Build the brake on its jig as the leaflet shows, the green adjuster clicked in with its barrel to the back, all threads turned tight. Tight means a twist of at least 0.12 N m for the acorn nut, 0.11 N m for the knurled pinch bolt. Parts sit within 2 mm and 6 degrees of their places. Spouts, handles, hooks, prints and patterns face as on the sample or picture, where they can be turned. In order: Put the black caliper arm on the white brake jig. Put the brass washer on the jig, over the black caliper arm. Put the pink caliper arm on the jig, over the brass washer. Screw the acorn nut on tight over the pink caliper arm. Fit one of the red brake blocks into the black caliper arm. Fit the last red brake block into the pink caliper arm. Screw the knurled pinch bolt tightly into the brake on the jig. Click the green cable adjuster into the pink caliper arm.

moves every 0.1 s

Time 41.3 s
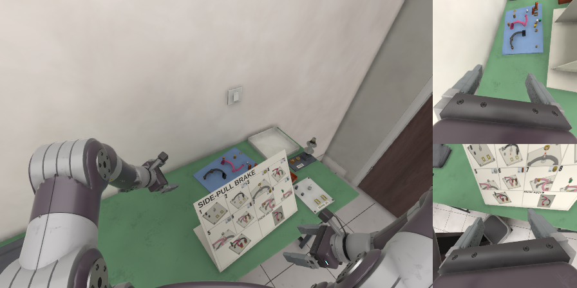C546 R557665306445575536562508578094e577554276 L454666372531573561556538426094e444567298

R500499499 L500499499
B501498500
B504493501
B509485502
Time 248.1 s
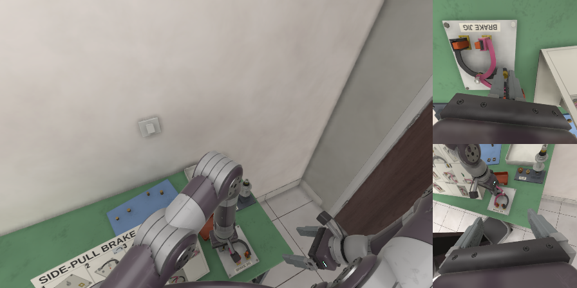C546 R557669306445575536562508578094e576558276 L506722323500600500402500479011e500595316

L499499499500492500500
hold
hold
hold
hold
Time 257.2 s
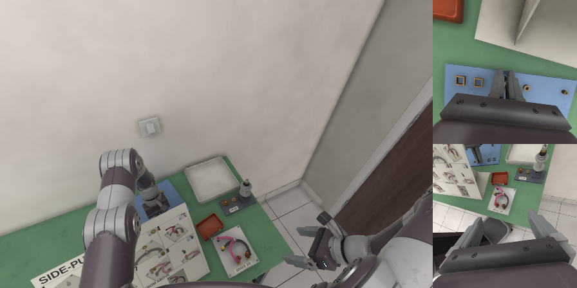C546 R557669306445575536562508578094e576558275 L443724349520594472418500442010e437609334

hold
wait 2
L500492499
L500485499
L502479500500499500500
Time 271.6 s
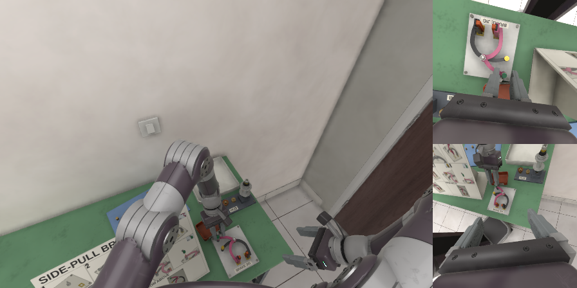C546 R557669306445575536562508578094e576558275 L502713331515594468409500457025e483595326

L499499499501502500500
L499499499502504500500
L499497499504508501500
L498496500505511502500
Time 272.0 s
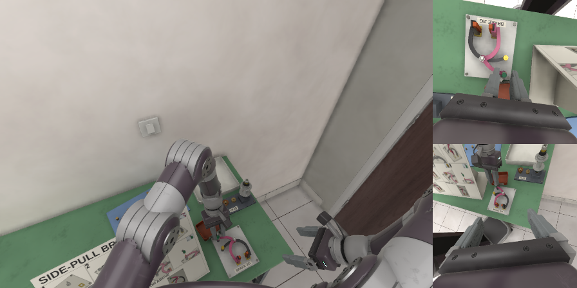C546 R557669306445575536562508578094e576558275 L502713331512595470407501463025e484594325

L498495500507514502500
L498495500508515502500
L498495500509516502500
L498494500509516502500
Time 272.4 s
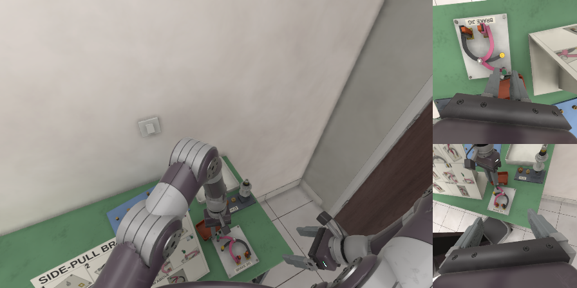C546 R557669306445575536562508578094e576558275 L502710332503598481401501488025e487590322

L499494500508515501500
L499495500507513500500
L499499499505510500500
L499501500503506500500
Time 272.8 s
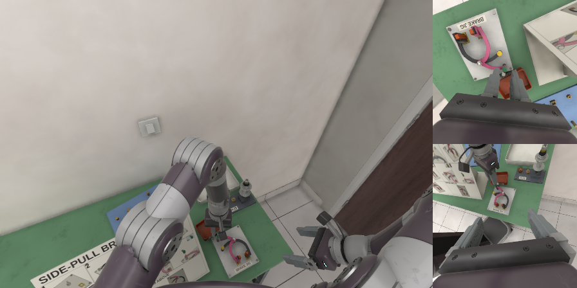C546 R557669306445575536562508578094e576558276 L502709332500599490400500505025e490586319

L499505499502503500500
L499508499
L499507499500500500500
L499504500
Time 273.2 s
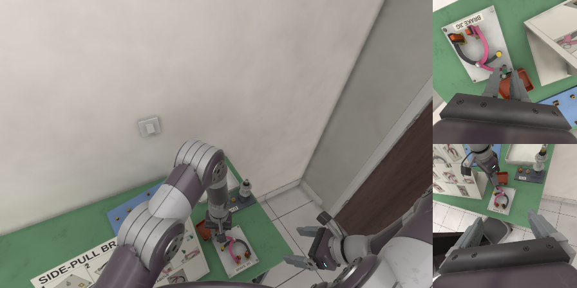C546 R557669306445575536562508578094e576558275 L502712332499600491400500507025e491589319

hold
hold
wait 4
L499503498
L498507498
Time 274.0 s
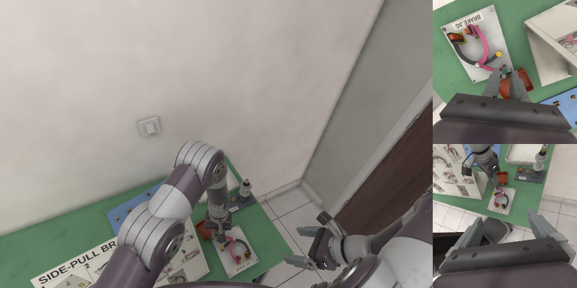C546 R557669306445575536562508578094e576558276 L502713332500600491400500507025e491590320

L498512499
L498515499501500500500
L498513499
L499509499
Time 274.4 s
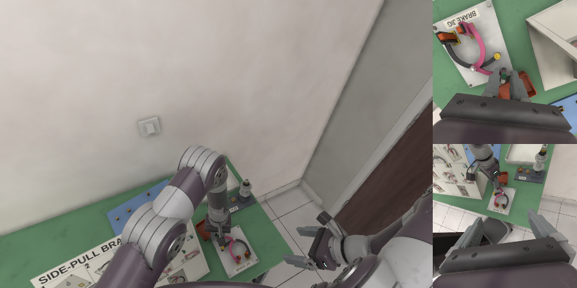C546 R557669306445575536562508578094e576558275 L501719332499600491400500507025e492595321

hold
hold
L499499499
hold
L499499499500500500475
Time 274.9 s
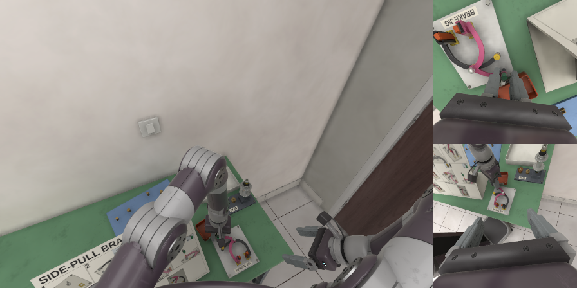C546 R557669306445575536562508578094e576558276 L501720332499600492400500507025e492596321

L499499500
hold
L499499500
hold
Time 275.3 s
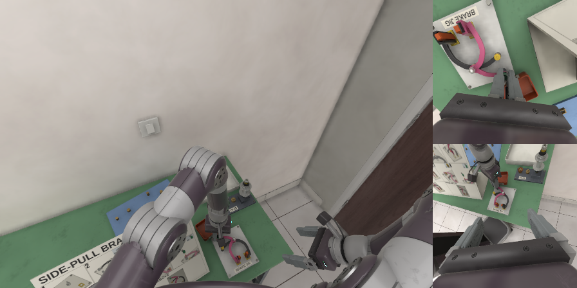C546 R557669306445575536562508578094e576558276 L501720332499600491400500507010e492596322

hold
hold
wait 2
L499498500
L499497500
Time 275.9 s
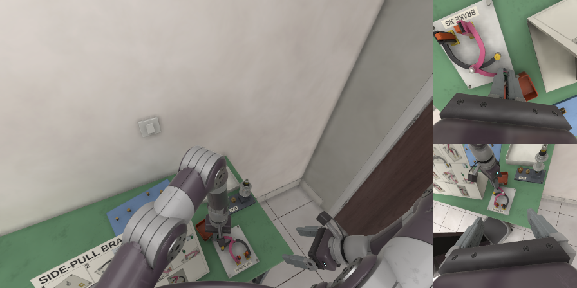C546 R557669306445575536562508578094e576558276 L501720332499600491400500507010e492596322

L499496500
L499497500
L499496500
L499497499
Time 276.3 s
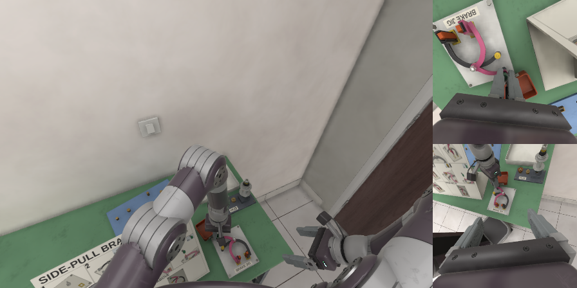C546 R557669306445575536562508578094e576558275 L501719333499600492400500507010e492595321

hold
hold
L499499499500498500500
L499498499500496500500
L499498499500492500500
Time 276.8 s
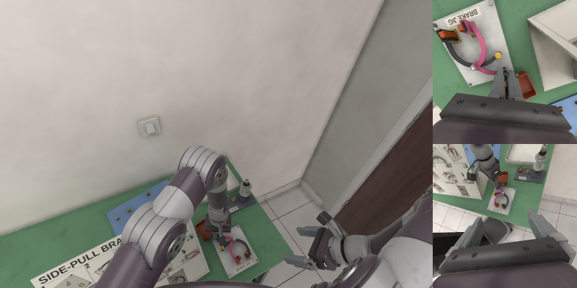C546 R557669306445575536562508578094e576558276 L501718333499600491400500504010e492594321

L499498498500489500500
L499498498501486500500
L499497499501484500500
L500497499500484500500
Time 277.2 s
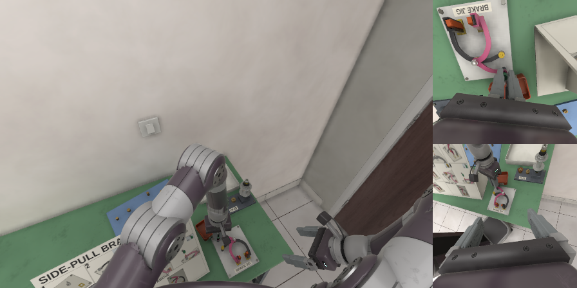C546 R557669306445575536562508578094e576558276 L501718332501600492401500484010e491594321

L500497499500484500500
L499497499500485500500
L499498499500487499500
L499498499500491499500
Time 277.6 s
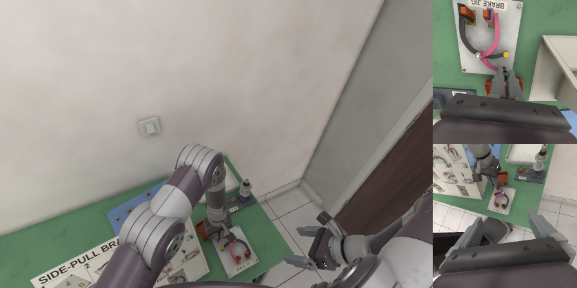C546 R557669306445575536562508578094e576558276 L502717332503600492407500462010e490593321

L499498500500495500500
hold
hold
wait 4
L499500499
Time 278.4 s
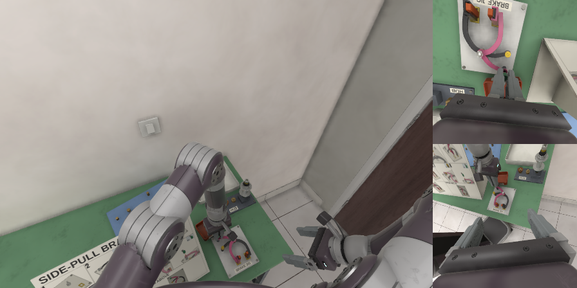C546 R557669306445575536562508578094e576558276 L502717332503600492409500458010e490592321

L499502498
L499503498
L500504499
L500504500
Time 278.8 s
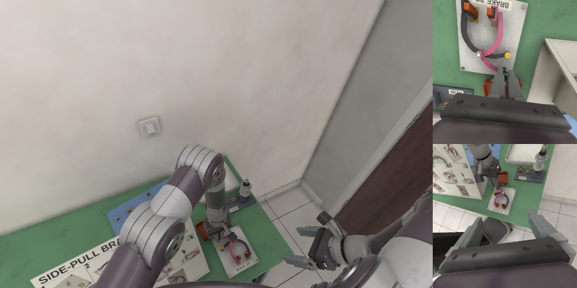C546 R557669306445575536562508578094e576558276 L502718332503600492409500458010e491594321

L499504499
L499504499
L499505499
L499505499
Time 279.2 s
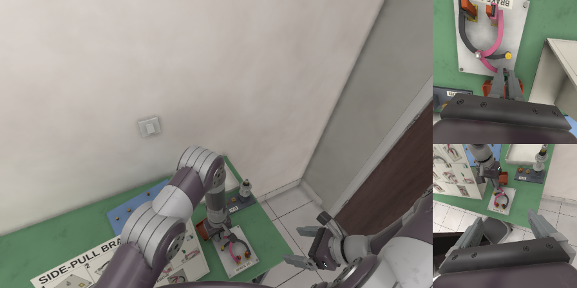C546 R557669306445575536562508578094e576558276 L502720332503600492409500458010e491596322

L499499499
hold
hold
hold
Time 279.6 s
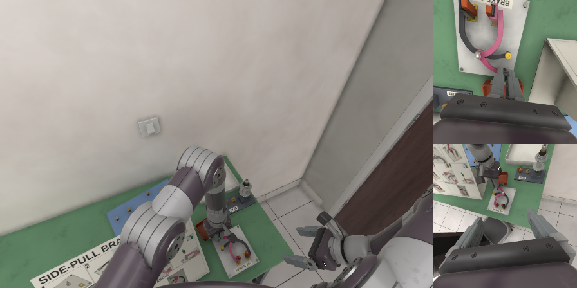C546 R557669306445575536562508578094e576558275 L502720332503600492409500458010e491595322

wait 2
L499500499
L499501499
L499502499
L499504499
hold
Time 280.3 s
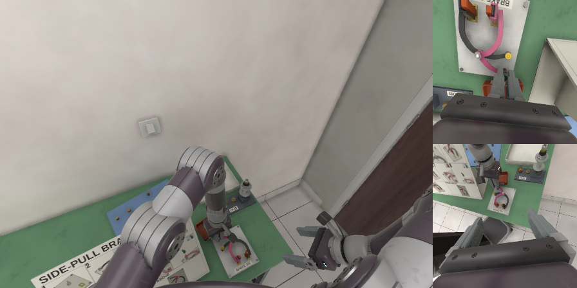C546 R557669306445575536562508578094e576558276 L502720333503600492409500458010e491596322

L499505499
hold
hold
L499506499
hold
L499507499
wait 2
L498507498499499501500
L498508498
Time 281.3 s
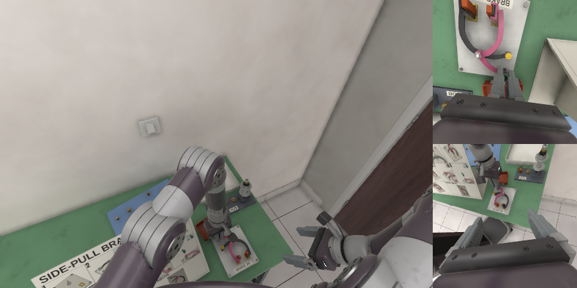C546 R557669306445575536562508578094e576558276 L502720333503600492409499458010e491596322

hold
hold
L498508498499501500500
L498509498
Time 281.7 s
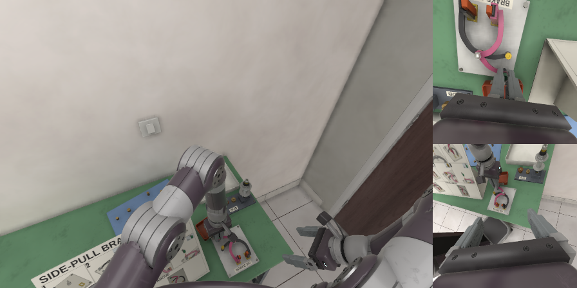C546 R557669306445575536562508578094e576558276 L502720333503600492409499458010e491596323

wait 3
L498509498
hold
L498509498500501500500
hold
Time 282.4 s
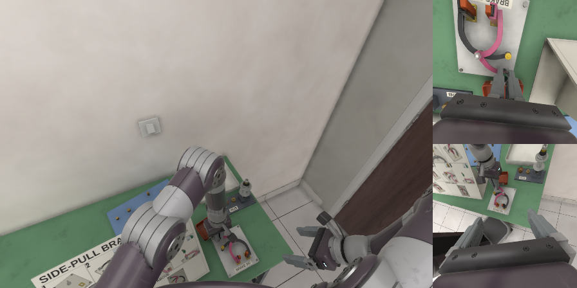C546 R557669306445575536562508578094e576558276 L502720333503600492409499459010e491596323

hold
L499504498
L499501498499500500510
L499500498499500500505
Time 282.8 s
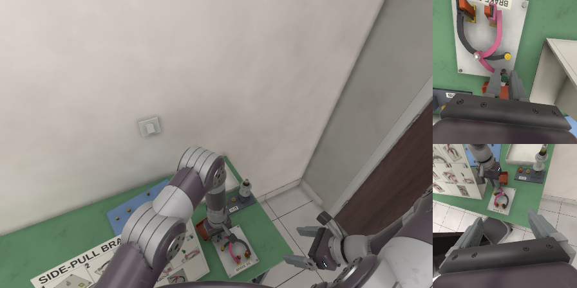C546 R557669306445575536562508578094e576558276 L502720332503600491409499459021e491596322

hold
hold
L499499499500500499505
hold
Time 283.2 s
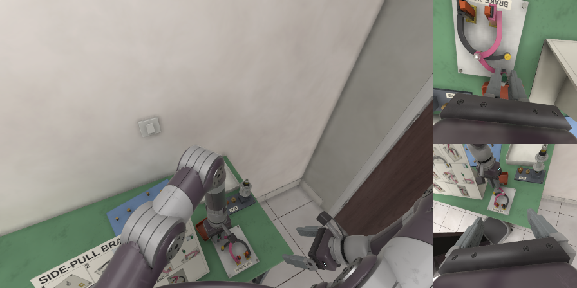C546 R557669306445575536562508578094e576558276 L502720332503600491409499459020e491596322

L499499500
hold
hold
L499497499
L499494499
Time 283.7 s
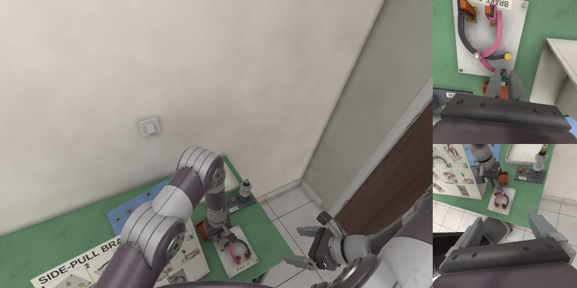C546 R557669306445575536562508578094e576558275 L502720332503600491409499459020e491596322

L499492499
L499491499
L499491499
L499493499
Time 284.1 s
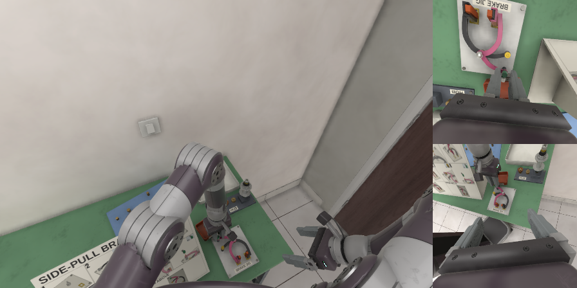C546 R557669306445575536562508578094e576558275 L502717332504600491409500459020e490592321

hold
hold
L499499499
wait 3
L499499499501500500480
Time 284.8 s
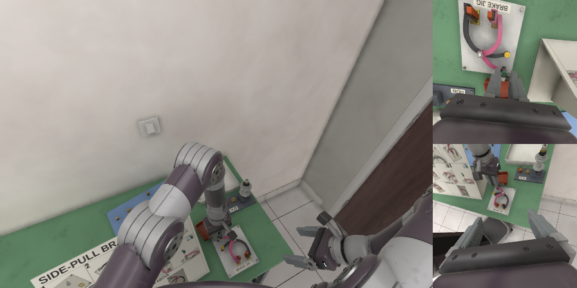C546 R557669306445575536562508578094e576558275 L502716332503600491409499459020e490592321

hold
hold
hold
L500500498
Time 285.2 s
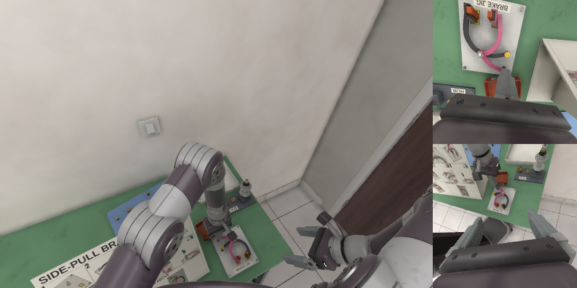C546 R557669306445575536562508578094e576558276 L502716332503600492409500459000e490591321

L501500495
L501500493
L501499493
L501499495500500500500
